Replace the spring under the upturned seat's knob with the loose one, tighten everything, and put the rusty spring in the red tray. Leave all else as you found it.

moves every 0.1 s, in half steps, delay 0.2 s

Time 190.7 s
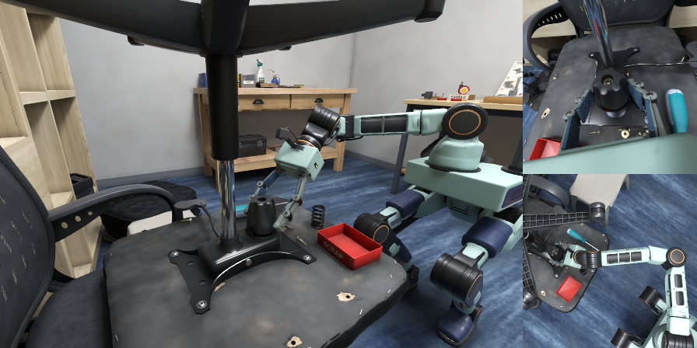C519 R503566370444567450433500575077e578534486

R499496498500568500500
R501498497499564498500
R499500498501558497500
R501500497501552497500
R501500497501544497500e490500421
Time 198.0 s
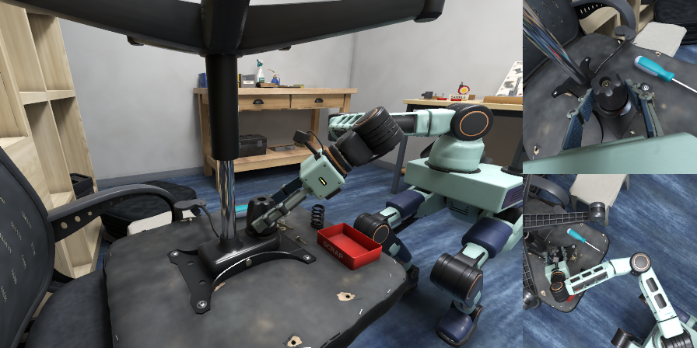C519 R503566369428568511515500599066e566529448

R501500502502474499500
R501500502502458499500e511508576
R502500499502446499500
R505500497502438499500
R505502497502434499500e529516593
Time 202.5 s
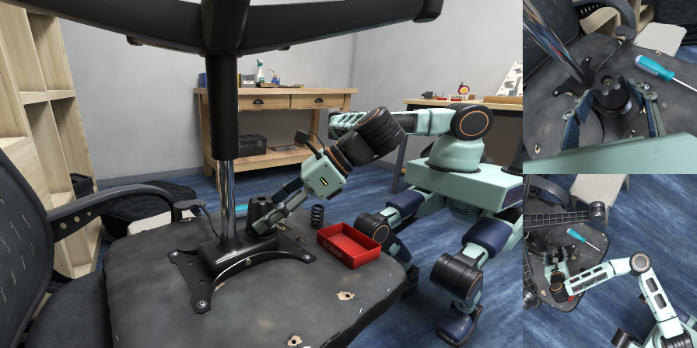C519 R503565369427568511515500599077e566527448

R496500505500500500460
R498500501500500500460
R500500500500500500460
R500500500500500500490
R500500500500500500490
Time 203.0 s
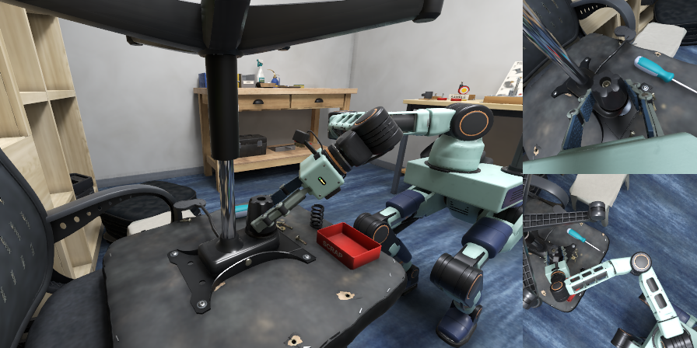C519 R502565370427568511515500599067e566527449

R500500500500498500490
R501500502500484500500
R501500502500466500500
R501500502501452497500
R502502499501444497500e520514593
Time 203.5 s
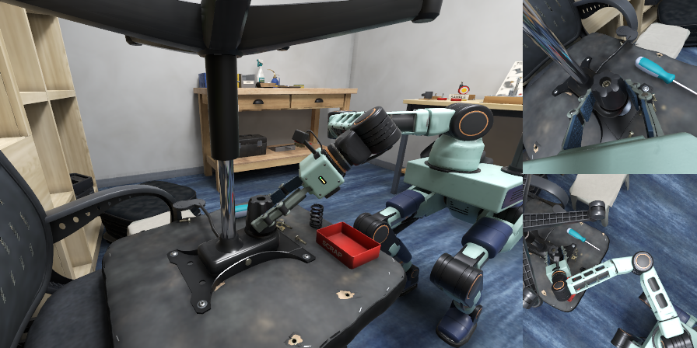C519 R502565370427568507509500600066e566527451

R504502498502436499500
R504502495502432499500
R503504496502432499500e534512586
R502504499502430499500
R500504500502430499500e526510550
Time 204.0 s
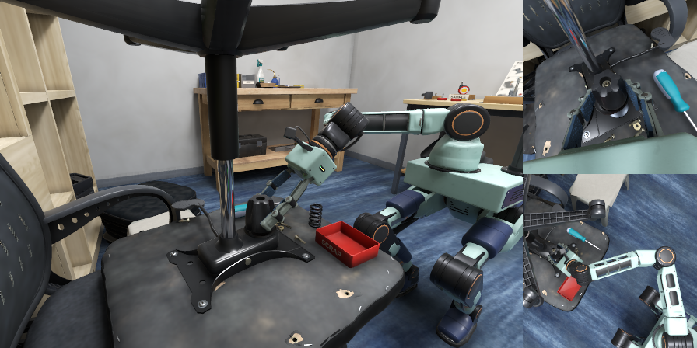C519 R502565371434568468456500590066e572529475

R496504502502430499500
R494504501503434501500e506516506
R494504501501436502500
R495504498501438502500
R497504495501444502500
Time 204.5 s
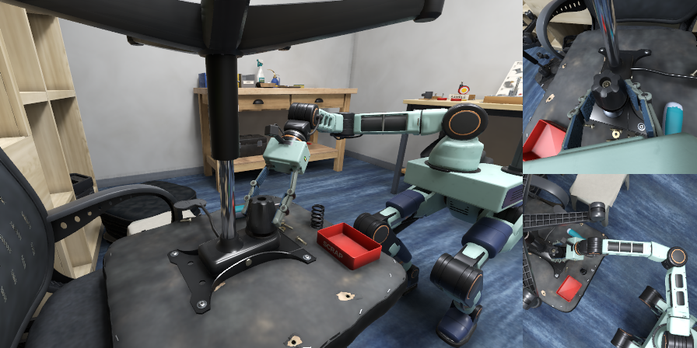C519 R502565371466569436412500547066e578532486

R499504494501450502500
R500502491501456502500
R502502490501472502500
R503502492500488500511
hold
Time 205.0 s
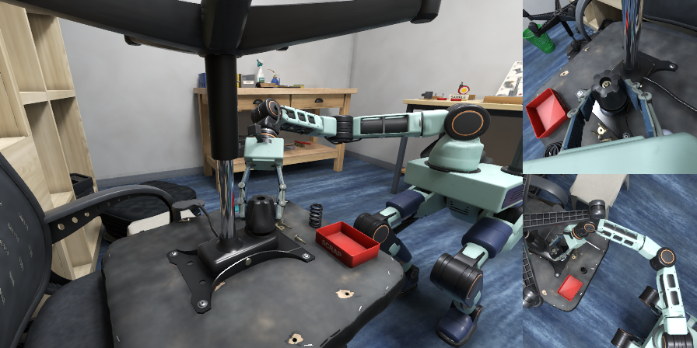C519 R501565372497568427400500505066e573534475

hold
hold
R501502502501502502500
R501502502498516501500
R501502502496534500500e523520547
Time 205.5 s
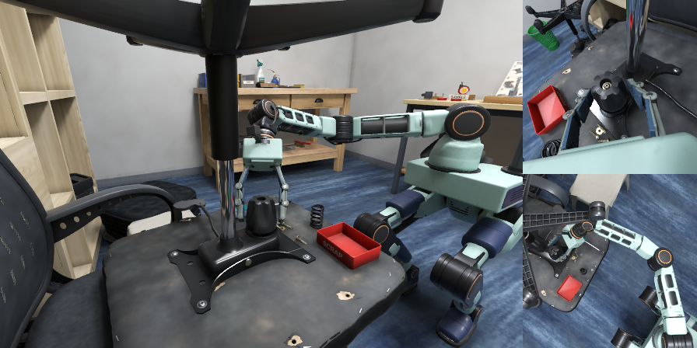C519 R501565371499568427400500502077e572534472

R503502501496546500500
R504502500496552502500
R504500500495556503500e523482549
R506500499495560503500e513480529
R505500497496564500500e500490504
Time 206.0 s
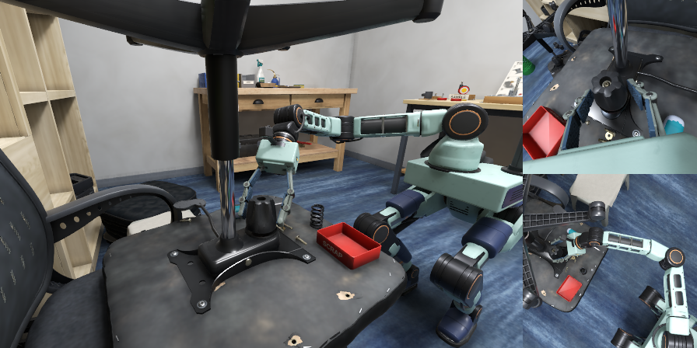C519 R501566371470566431408499539077e577535484

R504500495497566499500e487506475
R503498496498568501500
R499496498500568500500
R499498498501568497500e460490411
R498498496501566497500
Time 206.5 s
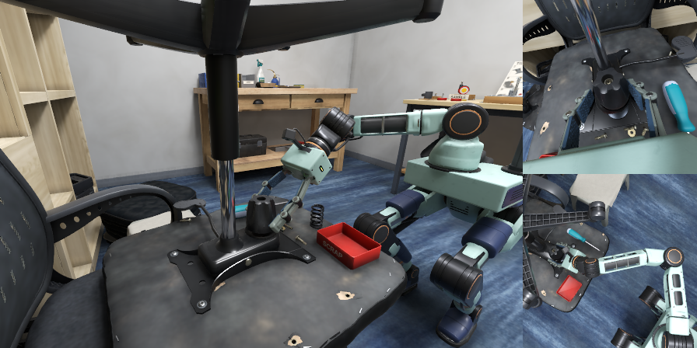C519 R503566370435564459447500585077e577534483

R497500499501562497500
R499498498502558495500
R501500497502550495500
R501500497500540496500
R500500500501524497500e496504454
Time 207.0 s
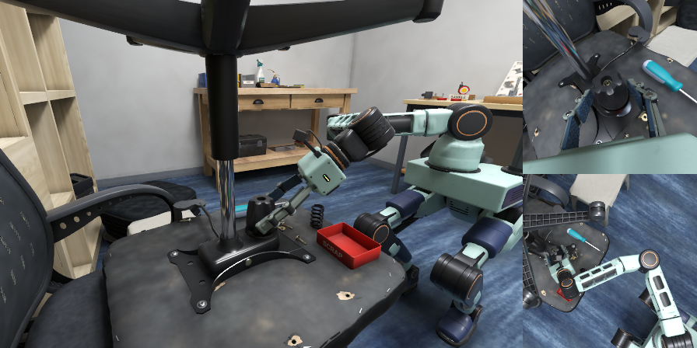C519 R503565369426567500500500600077e567530458

hold
hold
hold
R498500501
R497500504500500500460
R497500504500500500460
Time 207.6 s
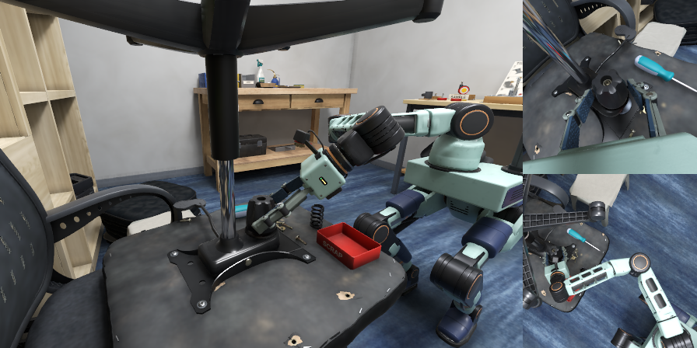C519 R503565369428568511515500599077e566530448

R498500501500500500460
R500500500500500500490
R500500500500500500490
R500500500500500500490
R500500500500498500500
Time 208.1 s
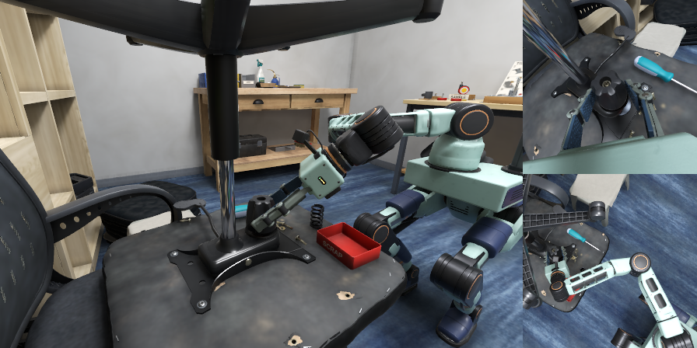C519 R503565370428568511515500599067e566530448

R500500500500484500500
R501500502500466500500
R501500502500452500500
R502502499500444500500
R502502499500438500500e527516599
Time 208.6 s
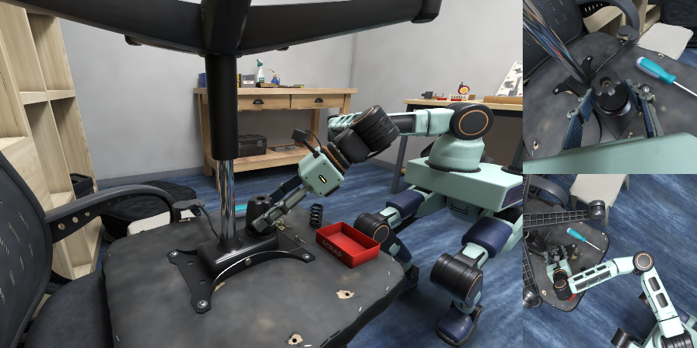C519 R502565370427568504505500600067e567530454

R502502499502434499500
R502504499502432499500
R500504500502432499500e531510567
R498504501502430499500
R496504502502432499500e518512529
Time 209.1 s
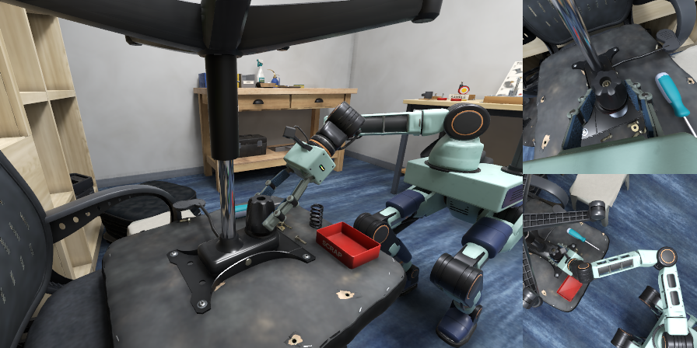C519 R502565371436568464451500587067e574532479

R496504500502434499500
R494504501501438502500
R495504498501440502500e485518467
R495504496500444500500
R497504495500452500500
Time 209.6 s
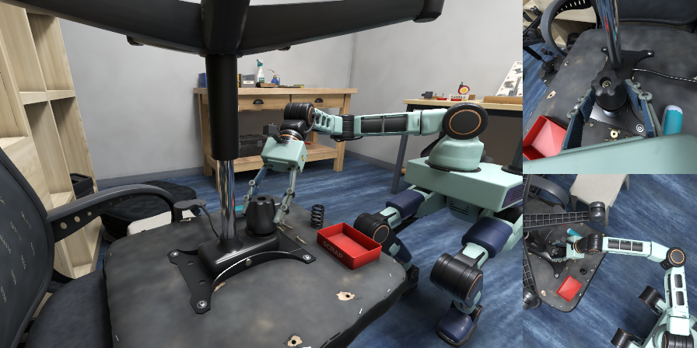C519 R502565371470569434409500542067e577535485

R498502492500458500500
R501502493500474500500
R503502492498488501510
hold
hold
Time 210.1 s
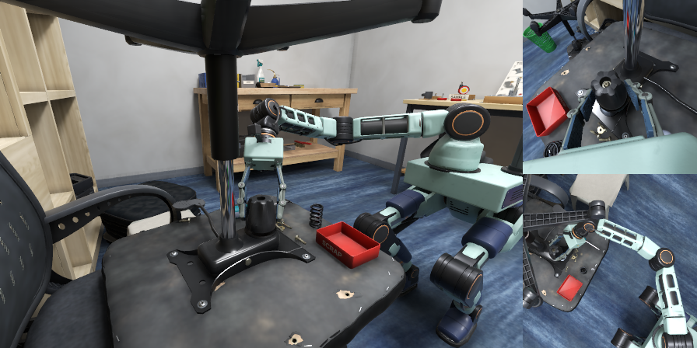C519 R501565372497568427400500505067e572536474

hold
R498502501502502499500
R500502500502516499500
R503502501500532500500
R504502503498544501500e524504555
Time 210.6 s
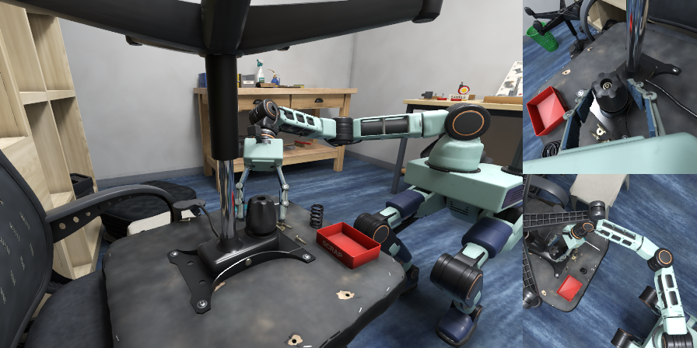C519 R501565371498568427400500503077e572536473

R503502501498552501500e525498552
R504500500500558500500
R506500499500560500500e509468525
R505500497500562500500e499478503
R504500498497566499500
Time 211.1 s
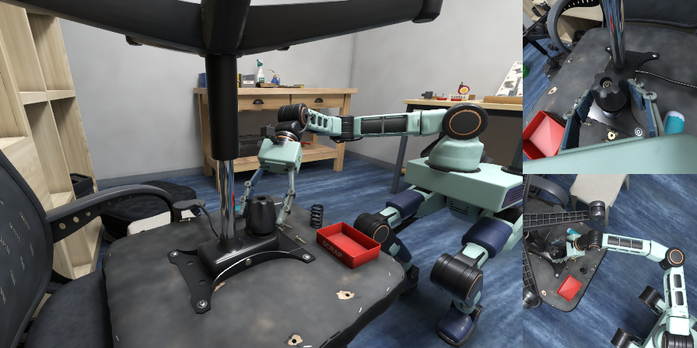C519 R501565371467568435411499545077e578534485

R503498496497568499500
R499500498500568500500e467490434
R500498496500568500500
R499496498498564501500
R499496498500560500500
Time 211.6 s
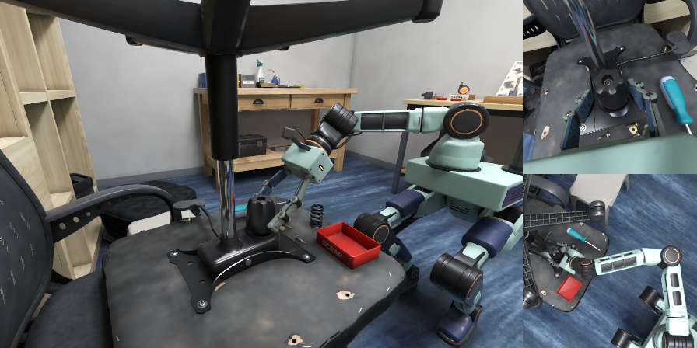C519 R503566370435568466453500588077e573529478

R500500496500556500500
R500500496500548500500
R501500497502540499500e490498426
R500500500502524499500
hold
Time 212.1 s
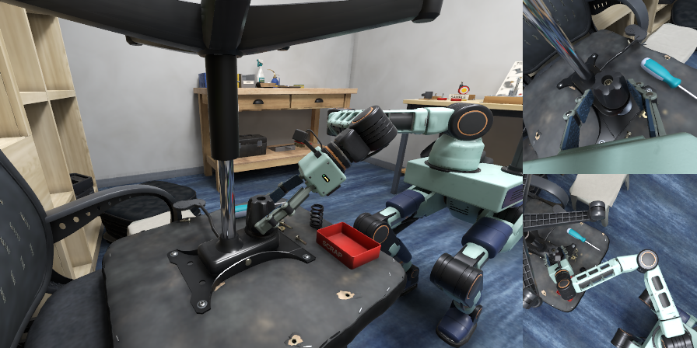C519 R503565369426568500501500600077e566525454

hold
hold
R499500503
R496500505500500500460
R496500505500500500460
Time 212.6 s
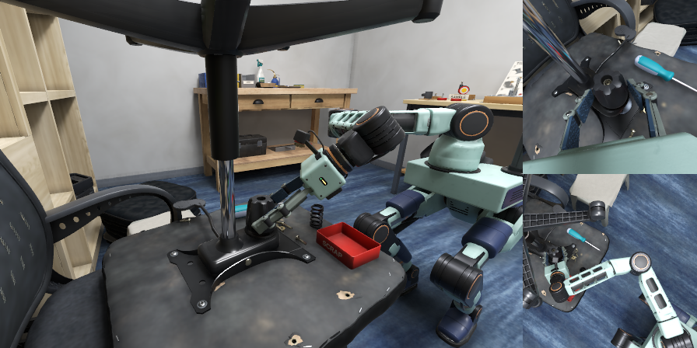C519 R503565369428568511515500599077e566526448

R499500503500500500460
R500500500500500500460
R500500500500500500490
R500500500500500500490
R500500500500498500490
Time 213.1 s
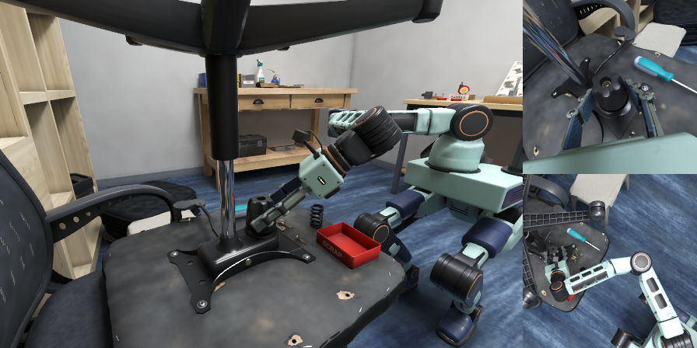C519 R502565370428568512515500599067e566526449

R500500500500486500500
R501500502500470500500
R503500501500458500500
R503500501500452500500e516510582
R504502498501446497500
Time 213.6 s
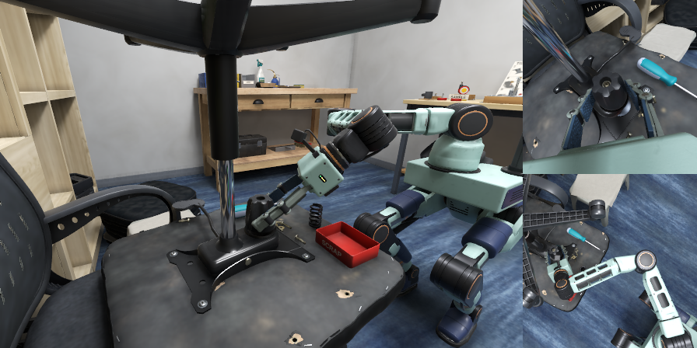C519 R502565370427568502503500600067e566526454

R504502498501442497500
R502502499502438499500e530514583
R503504501502438499500
R501504502502436499500
R499504503502440499500e521508541
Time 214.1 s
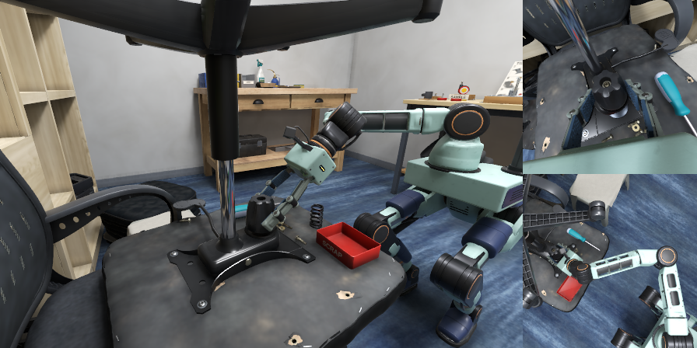C519 R502565371436568465453500588067e573528476

R497504504502438499500
R496504502503440501500e507518510
R496504502503444501500
R496504500503444501500
R496504497503446501500
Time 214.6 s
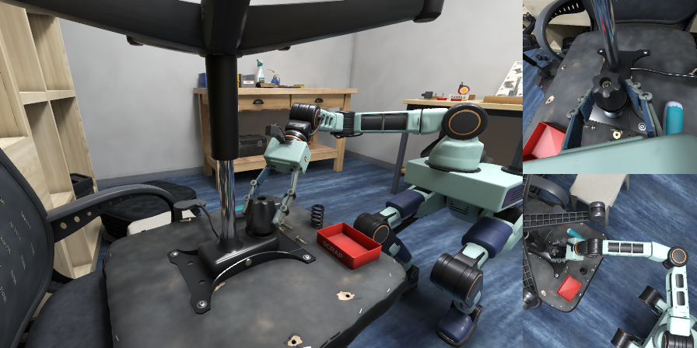C519 R502565371464568436413500549067e578531486

R498502496501452502500
R499502494501456502500
R499502494501464502500
R501502493500478500500
R502502495500490500510
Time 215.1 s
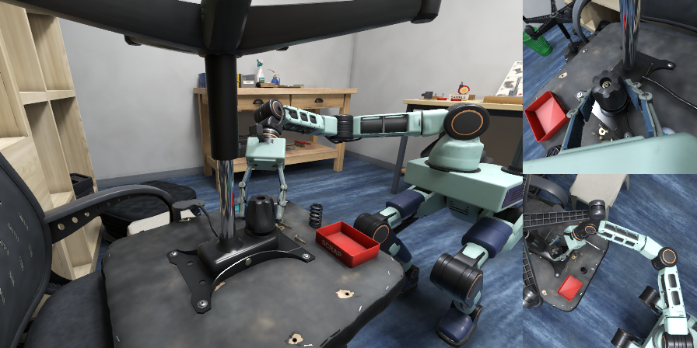C519 R501565372495568427400500507067e573534477

hold
hold
hold
R500502500500502500500
R500502500498516501500e510512524
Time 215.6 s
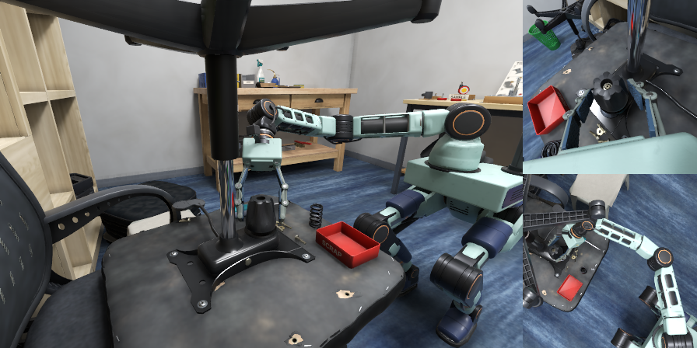C519 R501565371500568427400500501077e572534472

R501502502496534502500
R504500503495546503500
R505502502494552501500e529500559
R504502500494556501500
R505502497494558501500e514476531
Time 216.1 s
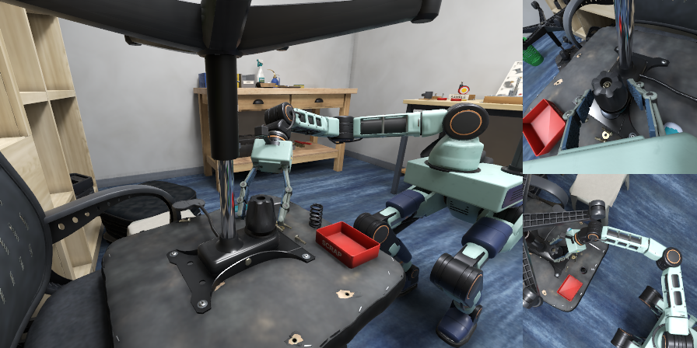C519 R501565371478566428404499528077e576535482

R508500498496560500500e505494509
R505500497498562501500e491508482
R501498497498566501500
R501498497500568500500
R499496498501570497500e459492413
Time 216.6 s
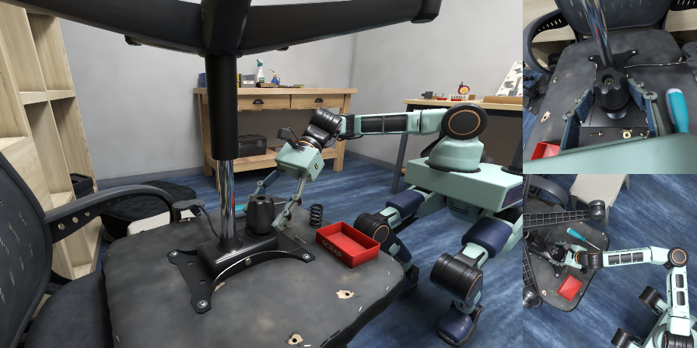C519 R502566370442563449434499575077e579534487

R498498496500568496500
R498498496502564495500
R499498498502558495500
R499500498502552495500
R501500497502544495500e488496418
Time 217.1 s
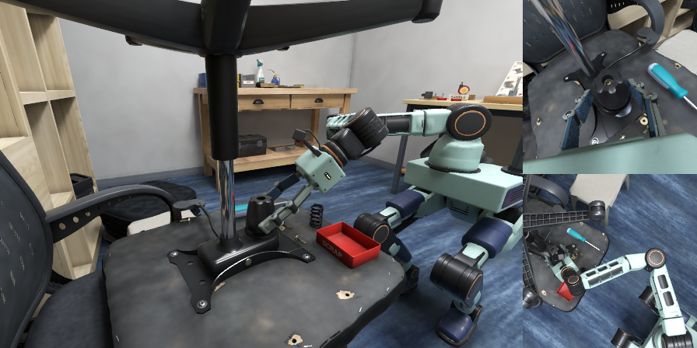C519 R503565369425566491489501599077e569531465

R502500499501526497500
hold
R498500501500502500500
R500500500
hold
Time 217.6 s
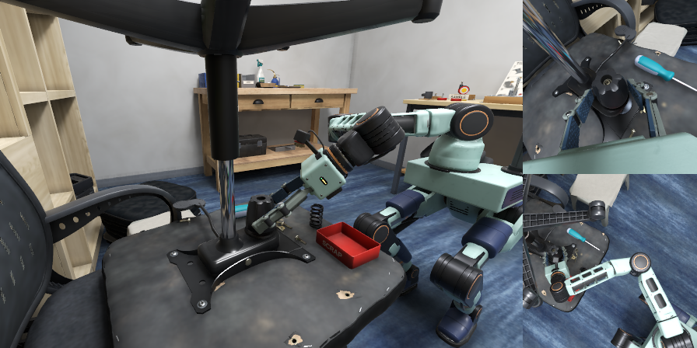C519 R503565369427568511515500599077e566530448

R499500503
R496500505500500500460
R496500505500500500460
R497500504500500500460
R500500500500500500460
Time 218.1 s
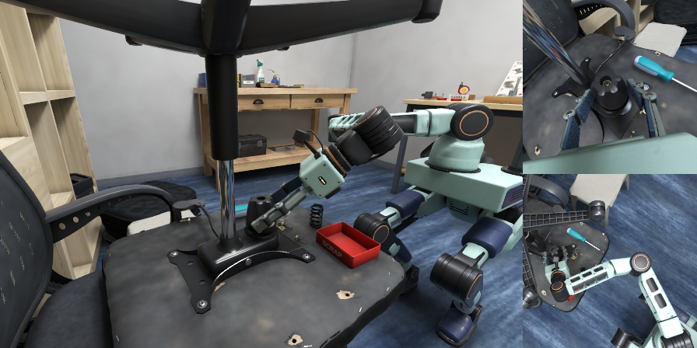C519 R502565370427568511515500599072e566529448

R500500500500500500490
R500500500500500500490
R500500500500500500490
R500500500500488500500
R501500502502470499500
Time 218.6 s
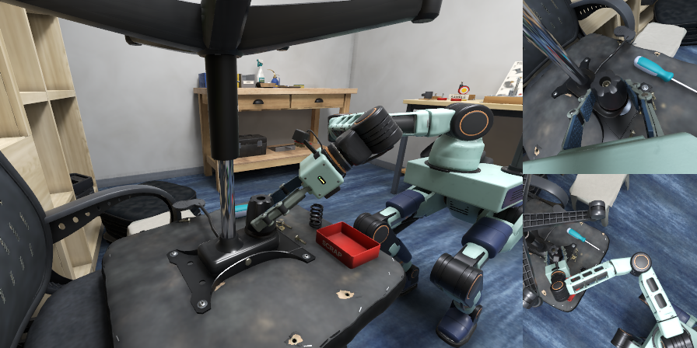C519 R502565370427568511515500599066e566529449

R501500502502454499500
R501500502502448499500
R500500500502442499500e523512587
R500502500502438499500
R500502500502434499500e532510582
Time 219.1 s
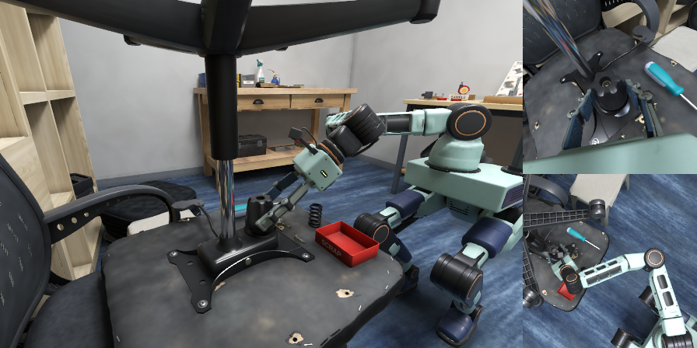C519 R502565371428568486481500598066e568530464

R500504500504432498500
R500504500503430501500e526510550
R498504501503432501500
R496504502503434501500e508514511
R494504501503436501500
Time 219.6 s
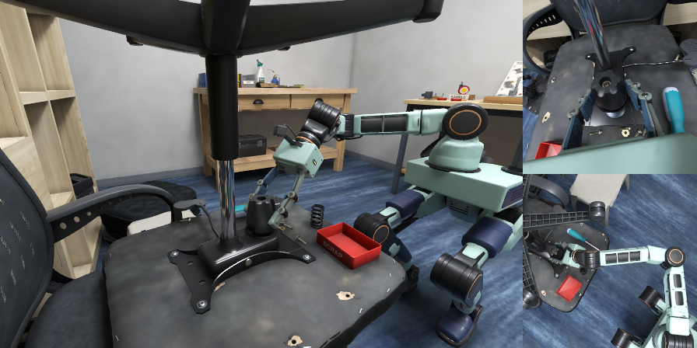C519 R502565371450568446427501568066e577533484

R494504501503442501500
R495504498501446502500
R495502496501450502500
R499502494501456502500
R501502493501472502500
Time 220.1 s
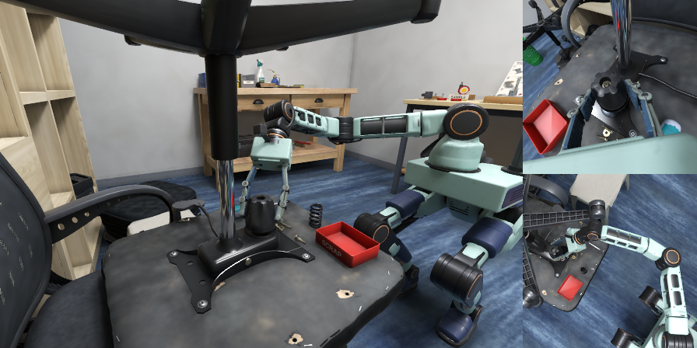C519 R501565372486568428402501519066e576536481

R503502492501488502511
hold
hold
hold
R500502500500502500500
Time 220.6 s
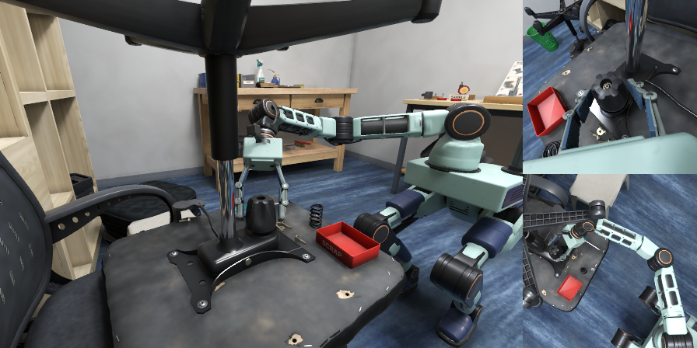C519 R501565371498568427400500503077e572535473

R500502500500514500500e509512518
R501502502500530500500
R503500501498542501500
R503500501498548501500
R504500500498554501500e519482544
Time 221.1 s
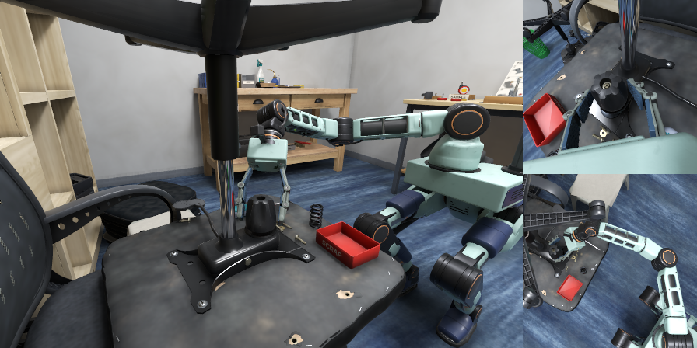C519 R501565371486568428402500518077e574537477

R506500499498560501500e515480533
R506502499498564501500
R505500497497566499500e490480485
R501500497497568499500
R500498496498568501500
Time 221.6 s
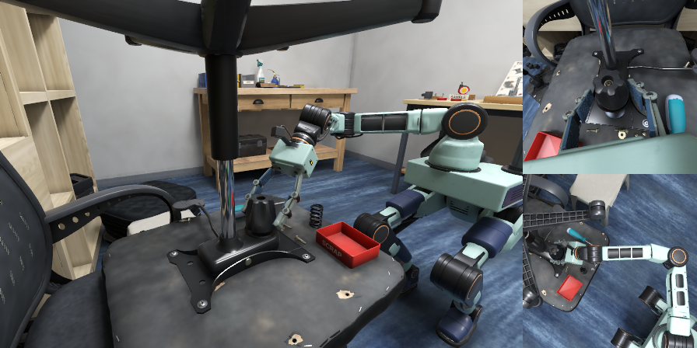C519 R502566371450567446426499567077e578532487

R499498498500566500500e464490419
R499498498499564498500
R499498498499560498500
R498498496502556499500
R500500496501550497500
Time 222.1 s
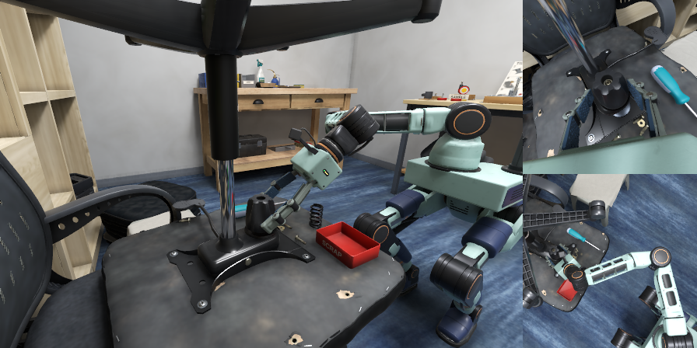C519 R503565370428567484478501598077e570529470

R501500497501544497500
R500500500500528500500
R502500499
hold
R500500500
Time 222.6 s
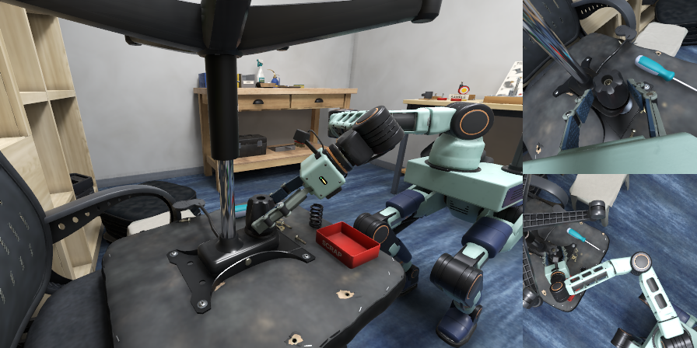C519 R503565369427568511515500599077e566526449

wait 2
R497500504
R496500505500500500460
R497500504500500500460e500506500
R498500501502500499460e500508496
R500500500500500500460e500504500
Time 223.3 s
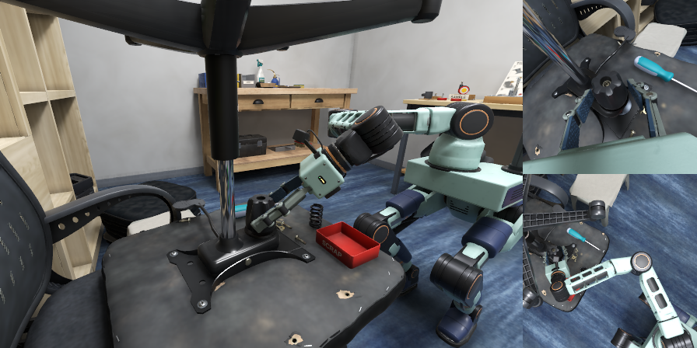C519 R502565370427568511515500599074e566526449

R500500500500500500490
R500500500500500500490
R500500500500498500490
R500500500500484500500
R501502502500468500500
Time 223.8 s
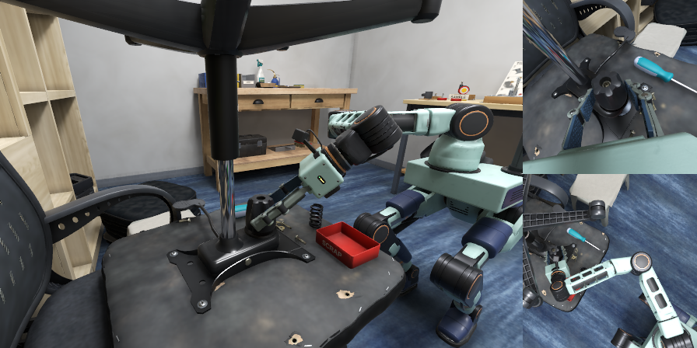C519 R502565370427568511515500599066e566527449

R501502502502454499500
R501502502502448499500
R501502502502440499500e525512591
R501504502502436499500
R500504500504436498500e531514576
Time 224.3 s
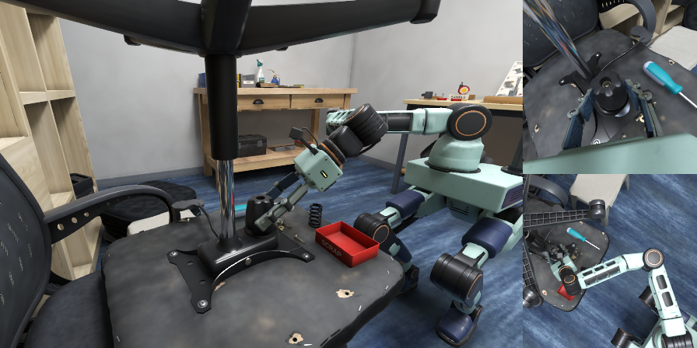C519 R502565371427568489485500599066e569527465

R500506500504434498500
R498506501503434501500
R496506502503434501500e516506530
R495506503503436501500
R495506503503438501500e495522487
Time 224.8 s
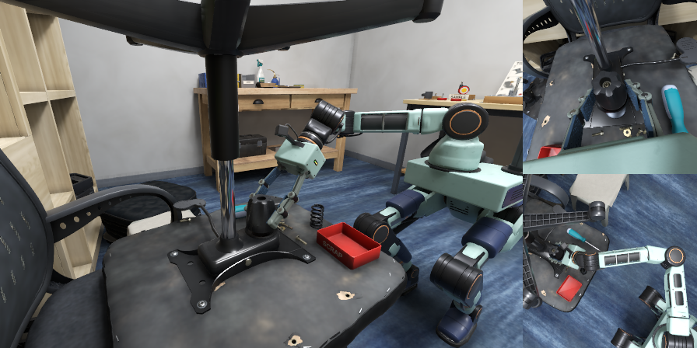C519 R502564371448568449430501572066e577530485

R494504501503444501500
R495504498503448501500
R498504496501454502500
R499504494501460502500
R501504493501476502500
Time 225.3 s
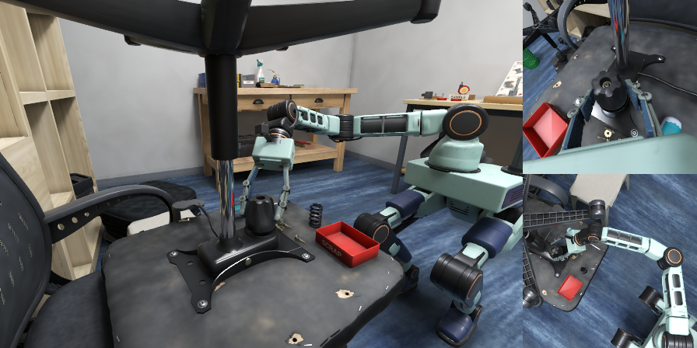C519 R501564372483568429403501524066e575534481

R501504493501490502511
hold
hold
hold
R503500501500504500500
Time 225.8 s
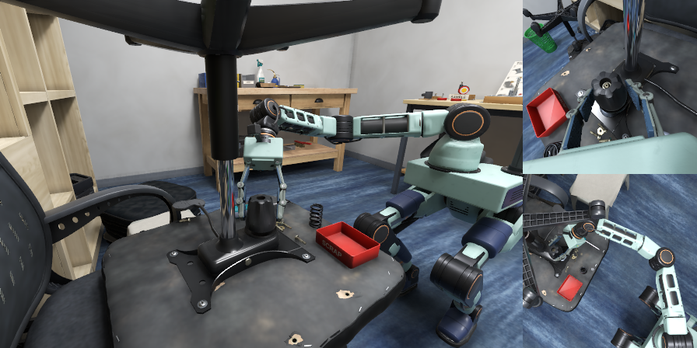C519 R501565371496568427400500505074e572534474

R503502501498518501500
R501502502496532502500e521514543
R503502501496542500500
R504502500494550501500
R504500500495556503500e522482545
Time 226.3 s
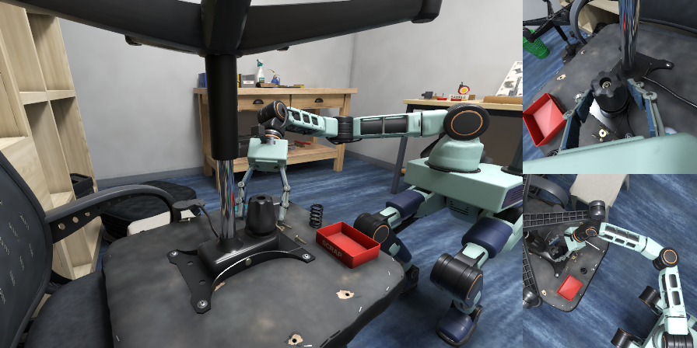C519 R501565371486567427402499518077e575536479

R506500499496560502500
R505500497496562500500e500480504
R503500496496562500500
R503500496498566501500e475504452
R501496497500566500500
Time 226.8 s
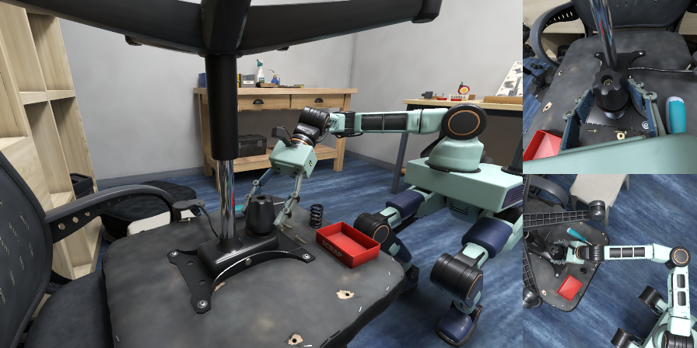C519 R502565371450564442424499565077e579531488

R498498496499566498500
R496498497501564497500
R499498498502562495500
R499498498502556495500e474488399
R501498497500550496500
